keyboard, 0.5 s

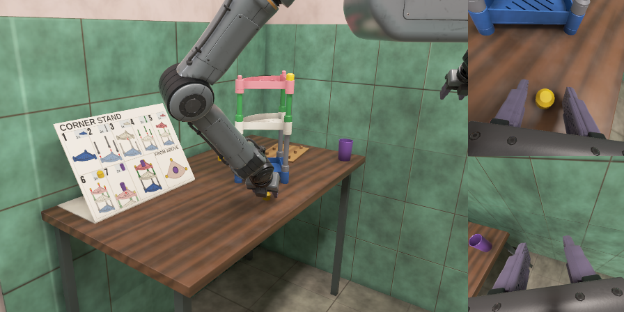R 748 206 1332, 14 61 78, 98 0 -18, 48. L 111 498 1160, 19 66 72, 96 0 -26, 50. Base. Camera 1245, 0 31 95, 100 -1 0

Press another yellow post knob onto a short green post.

L> d1 f4 w2 x40
